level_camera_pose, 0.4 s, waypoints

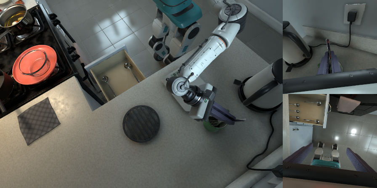R -193 474 788, 0 100 0, -53 0 85, 128. L 256 636 144, 77 54 -34, -41 0 -91, 9. Camera 921, -12 92 39, 99 13 0
R452618447500600500447500585128 L564659286577554466459500409009

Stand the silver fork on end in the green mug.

L564659286577554466460500409036
